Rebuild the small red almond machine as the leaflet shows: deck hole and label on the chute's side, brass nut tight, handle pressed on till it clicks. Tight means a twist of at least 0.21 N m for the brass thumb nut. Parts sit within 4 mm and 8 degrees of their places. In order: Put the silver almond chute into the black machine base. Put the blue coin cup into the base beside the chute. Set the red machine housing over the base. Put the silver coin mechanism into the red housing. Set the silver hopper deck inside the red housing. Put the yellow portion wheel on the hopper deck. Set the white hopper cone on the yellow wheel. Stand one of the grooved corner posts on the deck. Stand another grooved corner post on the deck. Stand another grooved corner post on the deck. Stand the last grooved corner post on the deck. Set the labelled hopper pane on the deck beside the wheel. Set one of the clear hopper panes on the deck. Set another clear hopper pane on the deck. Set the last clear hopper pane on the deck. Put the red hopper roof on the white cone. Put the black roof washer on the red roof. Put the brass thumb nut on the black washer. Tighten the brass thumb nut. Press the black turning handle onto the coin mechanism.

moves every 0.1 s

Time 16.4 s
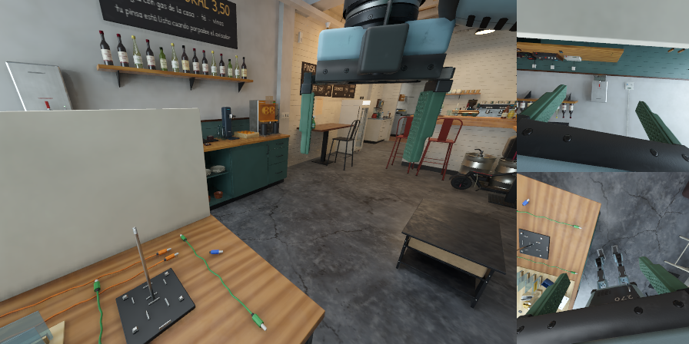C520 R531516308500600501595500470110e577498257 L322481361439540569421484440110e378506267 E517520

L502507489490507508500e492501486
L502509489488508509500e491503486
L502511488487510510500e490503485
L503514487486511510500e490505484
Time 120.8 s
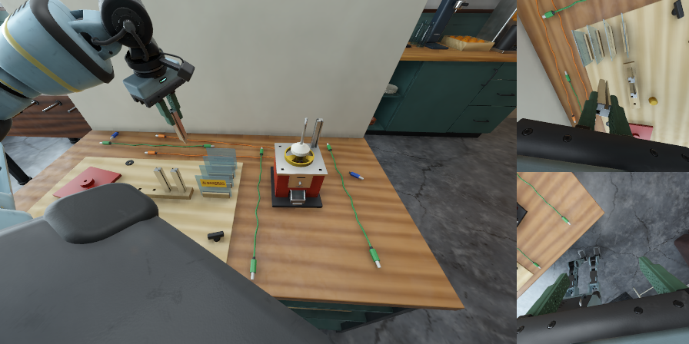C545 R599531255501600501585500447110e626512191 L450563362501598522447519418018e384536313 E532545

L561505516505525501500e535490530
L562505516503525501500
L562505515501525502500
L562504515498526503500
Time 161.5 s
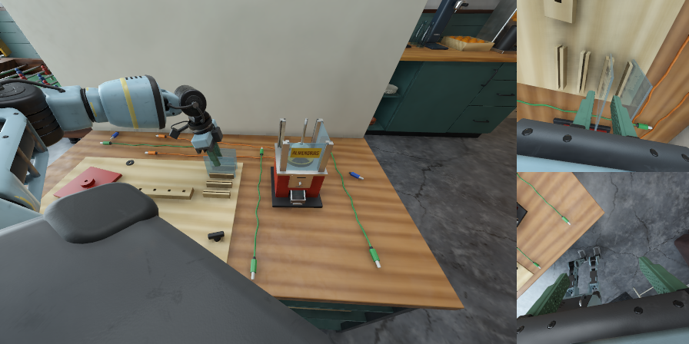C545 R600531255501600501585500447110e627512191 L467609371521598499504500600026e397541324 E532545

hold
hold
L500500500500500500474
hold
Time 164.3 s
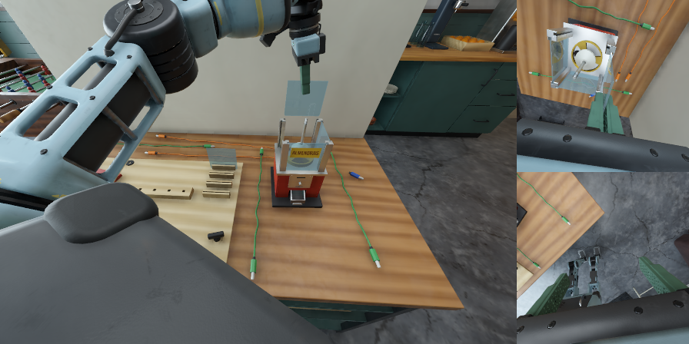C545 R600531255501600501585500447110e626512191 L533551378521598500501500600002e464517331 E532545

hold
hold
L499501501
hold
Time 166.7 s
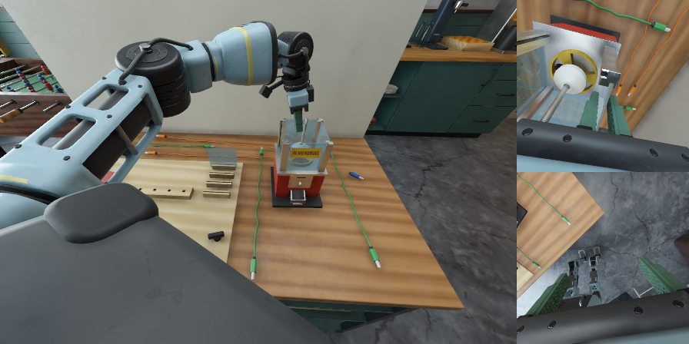C545 R600531255501600501585500447110e627512191 L533579379522598500500500600015e458530336 E532545

L500500500
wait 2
L500490500
L500480500
L500474500e505485497
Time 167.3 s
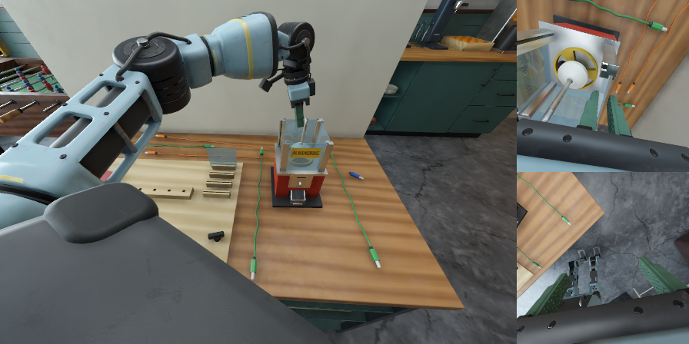C545 R600531255501600501585500447110e627512191 L533574379522598500500500600015e458528335 E532545

L498475500500500501511
L490474501
L479476501500500502500
L461488502500501504500
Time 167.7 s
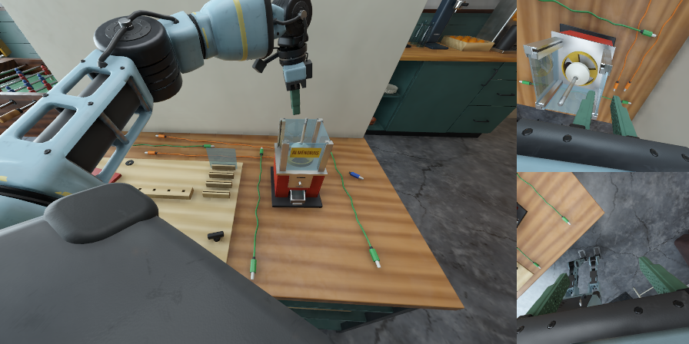C545 R599531255501600501585500447110e626512191 L526563379520598500501499600026e456522334 E532545

L447503503500501505500
L441514504500501505500
L443519503499501505500
L445523502499501505500
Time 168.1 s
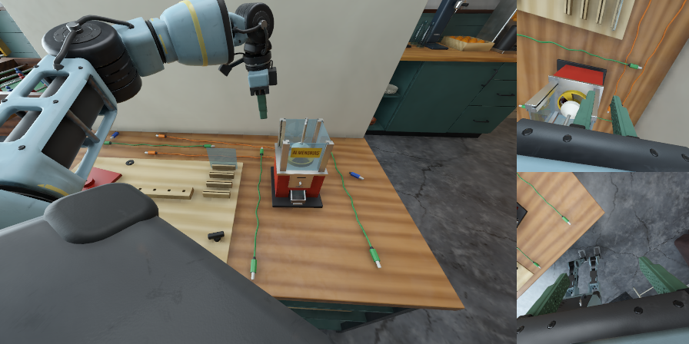C545 R600531255501600501585500447110e627512191 L502570381513599500502500600026e436523335 E532545

L448528502500501505500e459509496
L450532502500501505500e463511495
L452535502500501505500e468512495
L454539503500501505500
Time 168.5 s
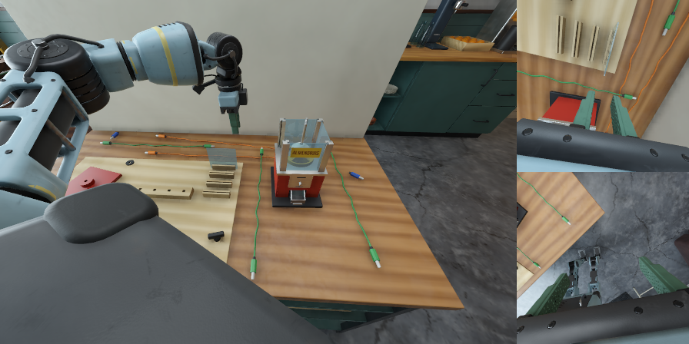C545 R600531255501600501585500447110e627512191 L481584382506600500504500600026e420528334 E532545

L457540502500501504500
L466538501500500503500
L477532501500500502500
L489519501
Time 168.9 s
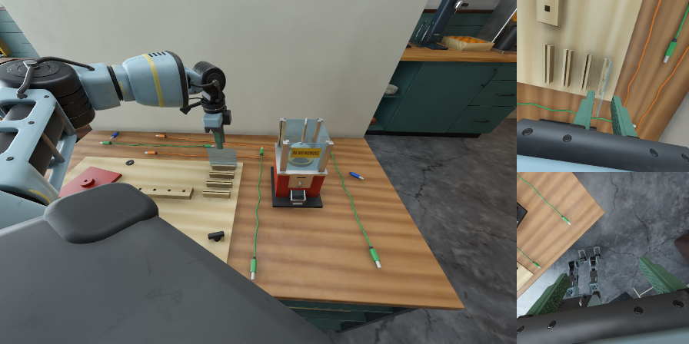C545 R600531255501600501585500447110e627512191 L469598382502600500504500600026e411535331 E532545

L497507500500500501500
hold
hold
hold
hold
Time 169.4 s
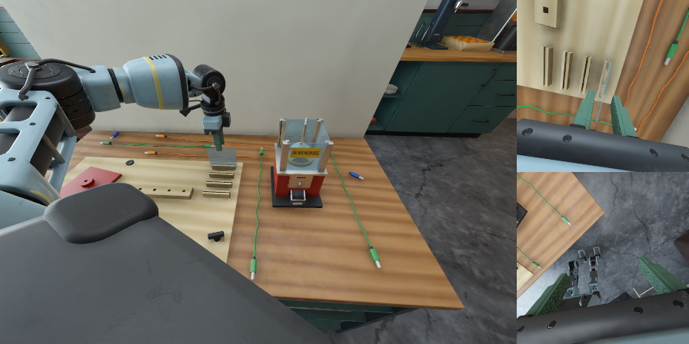C545 R600531255501600501585500447110e627512191 L468600382501600500504500600026e411535331 E532545

L500509501
L500518501
L499523500
L500521500
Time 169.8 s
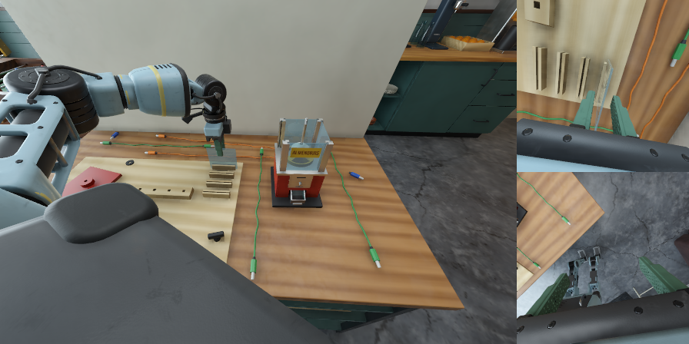C545 R600531255501600501585500447110e626512191 L468607382501600500504500600026e411538332 E532545

L500513500
L500504500
hold
L500500500500500500474
L500500500
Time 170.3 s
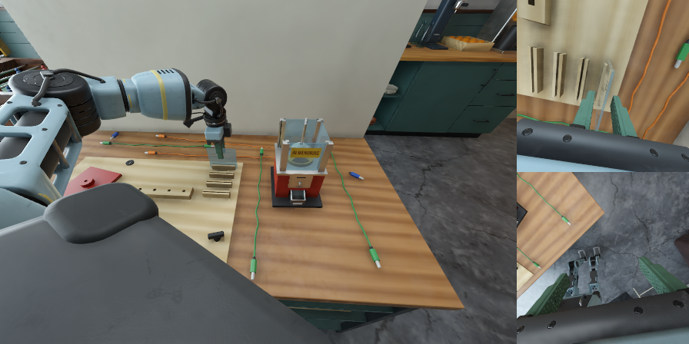C545 R600531255501600501585500447110e626512191 L468609383501600500504500600022e412539332 E532545

hold
hold
hold
hold
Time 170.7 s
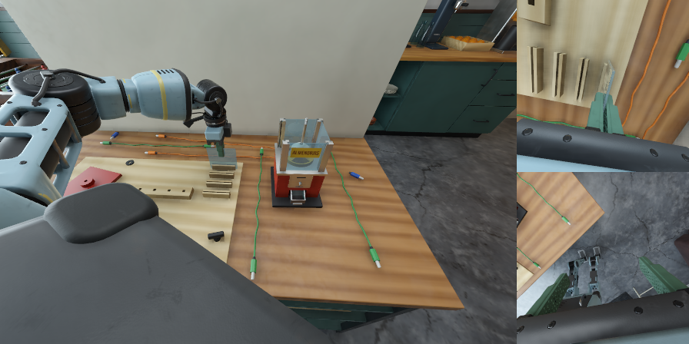C545 R600531255501600501585500447110e626512191 L468609383501600500504500600002e412539332 E532545

L500490500
L501480500500501500500
L506471498500506500500
L513467495500511500500e506485501
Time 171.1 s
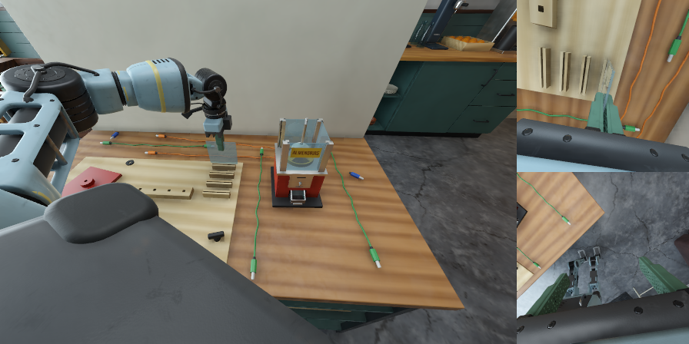C545 R600531255501600501585500447110e627512191 L470600382501600500510500600002e411537332 E532545

L520458493501516500500e509480501
L523451492500520500500
L526448491500523500500
L527450490500524500500
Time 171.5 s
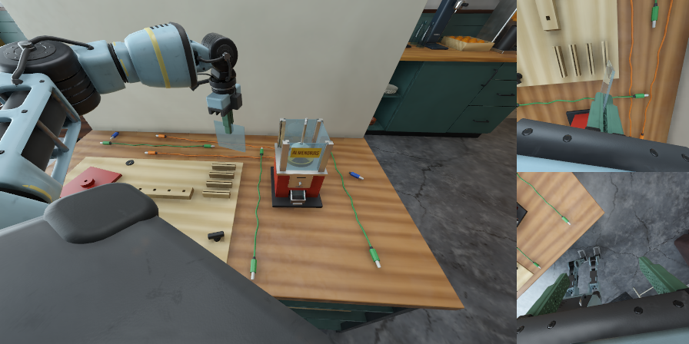C545 R600531255501600501585500447110e627512191 L480580378501600501539499592002e416528332 E532545

L529452490500525500500
L531454489500527500500
L534456488500529500500
L536460487500531500500e533478500
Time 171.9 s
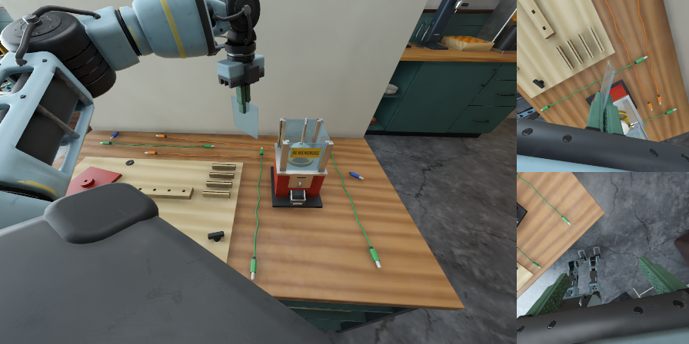C545 R600531255501600501585500447110e627512191 L493560373501600500573499568002e427521333 E532545

L538466487500533500500
L539472486500534500500
L539480486500534500500
L538488486500533500500
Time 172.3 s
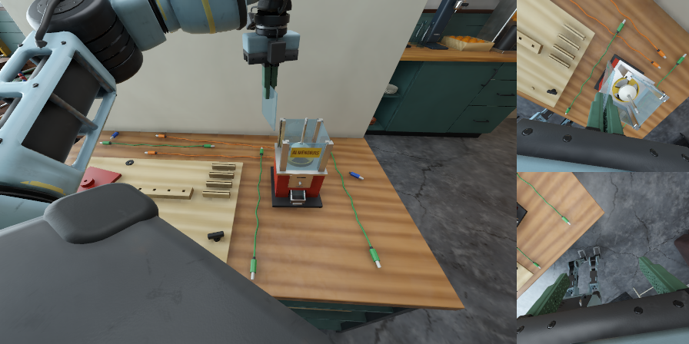C545 R599531255501600501585500447110e626512191 L510549367501600500597499524002e441514333 E532545

L532499489500527500500
L523506492500520500500
L512506496500511500500
hold
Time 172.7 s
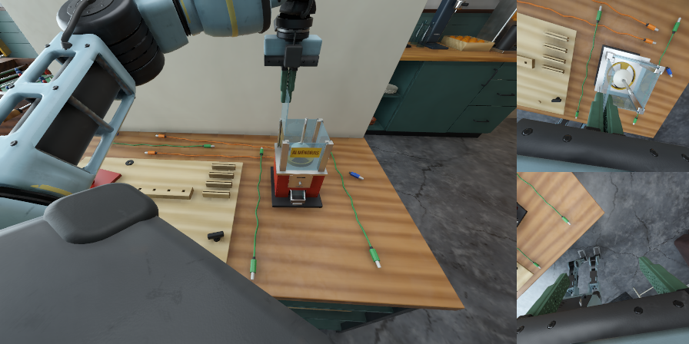C545 R599531255501600501585500447110e626512191 L518550364501600500600499499002e450515332 E532545

L500500500
hold
L500501500500500500500
L500505500
L500509499
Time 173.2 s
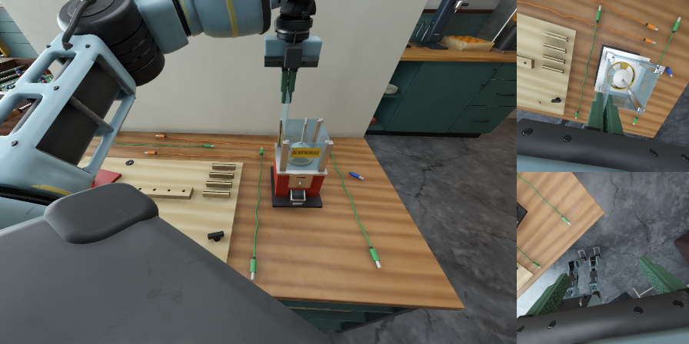C545 R599531255501600501585500447110e626512191 L518551364501600500600499499002e450515333 E532545

L500511500
L500509500
L500505500
hold
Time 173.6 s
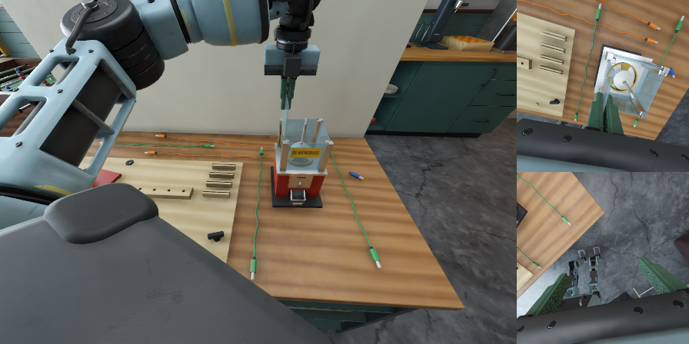C545 R599531255501600501585500447110e626512191 L518555364501600500600499500002e449517333 E532545

hold
L500513500
L500526500
L500535500e494512504
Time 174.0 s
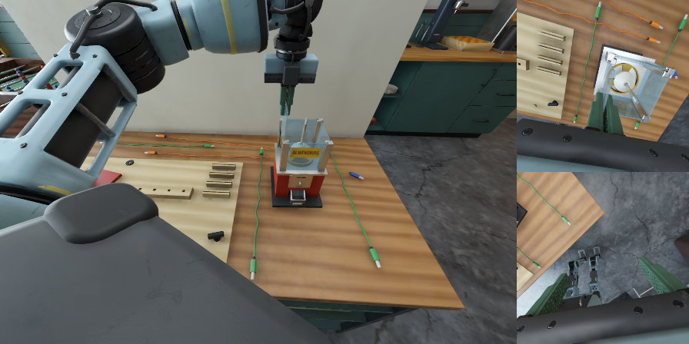C545 R600531255501600501585500447110e626512191 L518560364501600500600499500002e448519334 E532545

L500536500
L500535500
L500532500
L500523500
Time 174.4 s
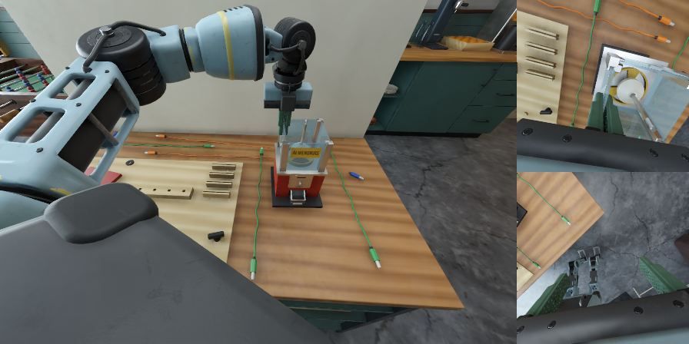C545 R600531255501600501585500447110e627512191 L518575364501600500600499500002e447525336 E532545

L500514500500500500513
L500506500
hold
hold
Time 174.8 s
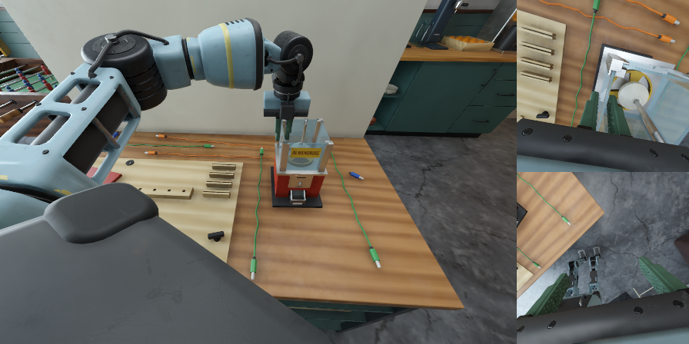C545 R600531255501600501585500447110e626512191 L518579364501600500600499500015e447527337 E532545

hold
hold
L500490500
L500480500
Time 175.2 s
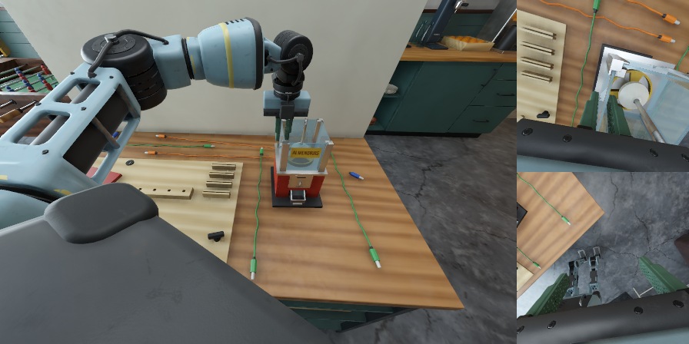C545 R600531255501600501585500447110e627512191 L518578364501600500600499500015e447527336 E532545

L500475500
L497476500500500500540
L483477502500499500540
L465481503500497500540
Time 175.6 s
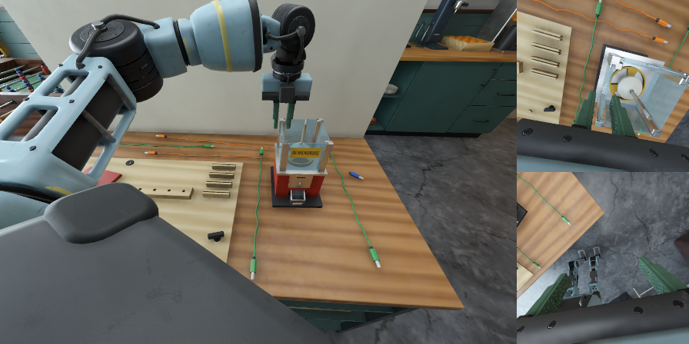C545 R600531255500600501585500447110e626512191 L515567364501600500600499500031e444522336 E532545

L450493502500494500535e454497497
L442506500500492500500e445502495
L440515499500490500500
L441518498500489500500
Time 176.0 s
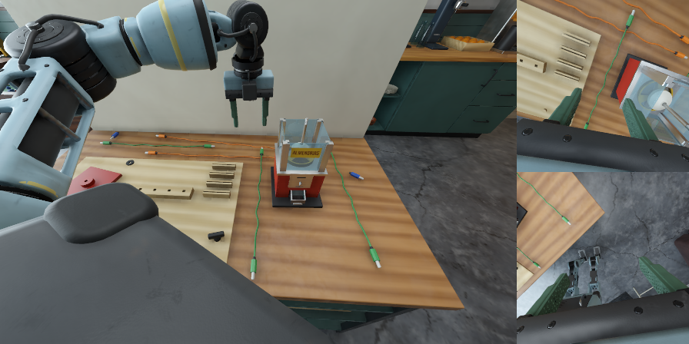C545 R600531255500600501585500447110e627512191 L492568365501600501599499511066e422524333 E532545

L442519498499489500500
L442519498499489500500
L441519498500489500500
L441518498500489501500
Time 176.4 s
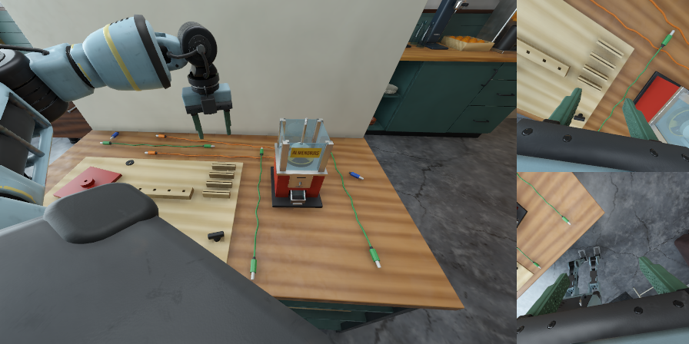C545 R600531255500600501585500447110e627512191 L467577364502600501596498527066e400532325 E532545

L442519498499489501500
L442519498499489500500
L442519498500489500500
L441518498500489501500
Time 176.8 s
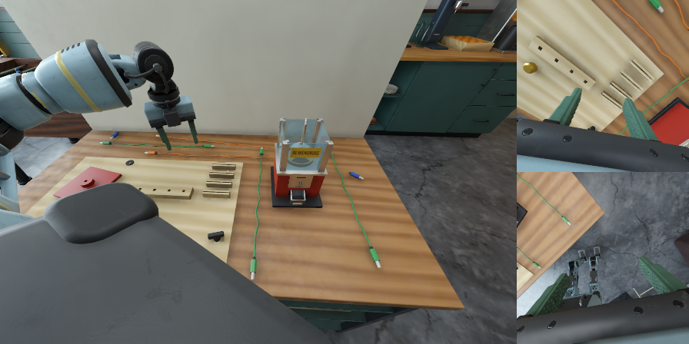C545 R600531255500600501585500447110e627512191 L442585363502600500590498543066e383540313 E532545

L441518498500489501500
L442519499500489500500
L442519499500489500500
Re500500501 L441518498500489500500e482516470
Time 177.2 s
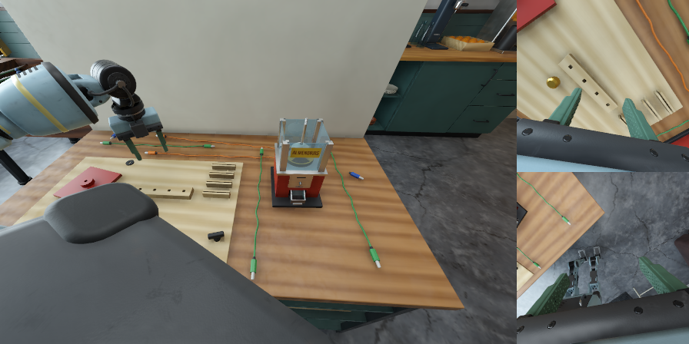C545 R600531255501600501585500447110e627512191 L417593362502600500582498557066e372546299 E532545

L441518498500489501500e485516472
L442519498500489501500e488512475
L442519498500489501500e490510476
L442518498500489500500e492507480
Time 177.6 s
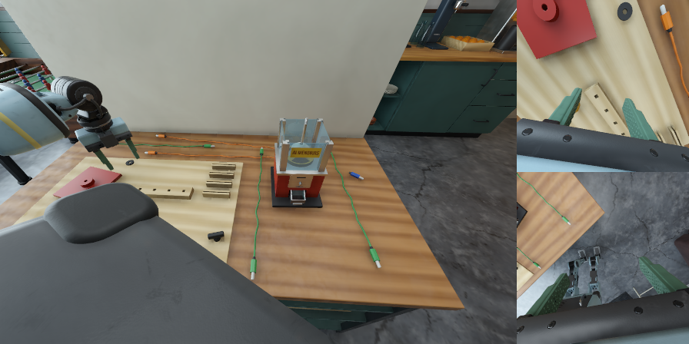C545 R600531255501600501585500447110e627512191 L392602361502600500572499570066e367552288 E532545

L442519499500489500500e495506486
L441519498500489500500e496505488
L441519498501489501500e497503492
L443519498500489501500e500503497
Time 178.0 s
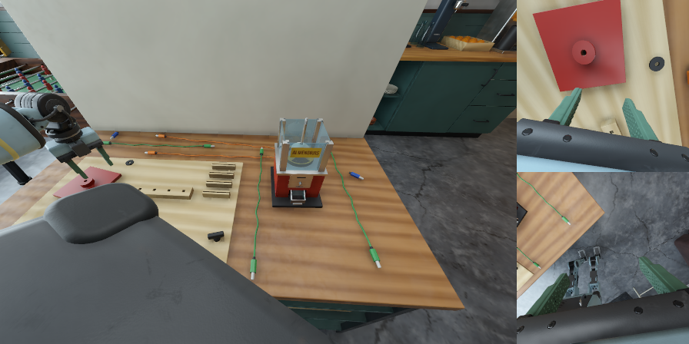C545 R599531255500600501585500447110e627512191 L366610360502600501559498581066e365554283 E532545

L454520499500491501500
L467520500501494501500
L482514500500497501500
hold
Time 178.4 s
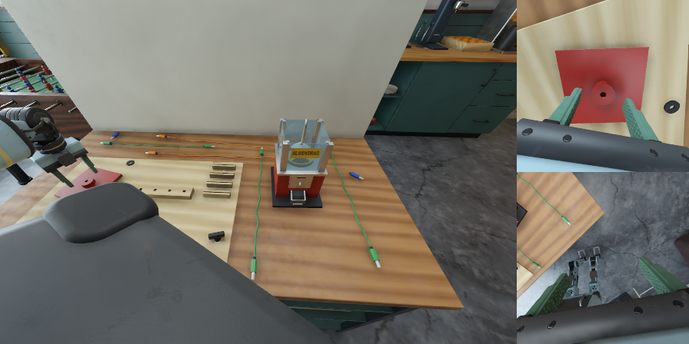C545 R600532255501600501585500447110e627512191 L352618360502600500551499586066e366555284 E532545

hold
hold
hold
hold
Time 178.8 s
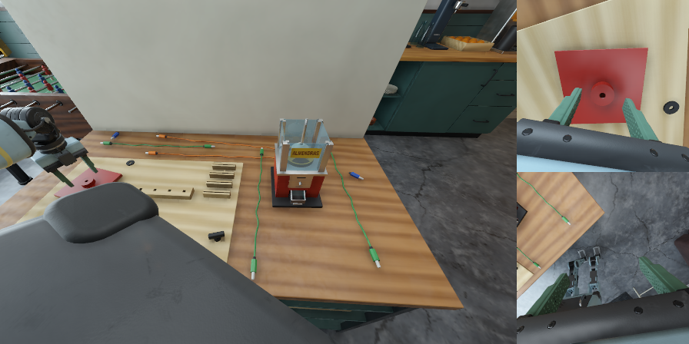C545 R600532255501600501585500447110e627512191 L352618360501600501551499586066e366555285 E532545

L500506500
L500512500
L500515500
L500513500
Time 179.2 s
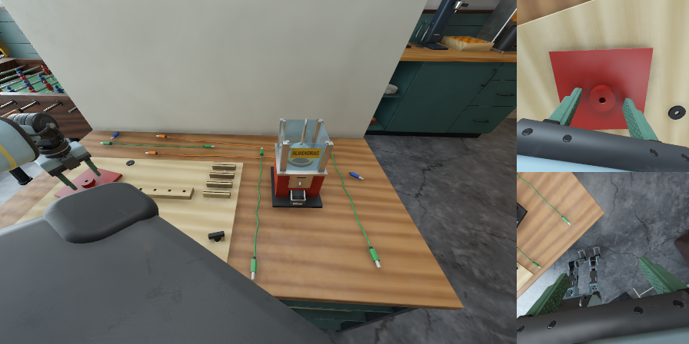C545 R600532255501600501585500447110e627512191 L352623360501600500551499586066e366555285 E532545

L500508499
hold
L500500500
L500500500501500500460
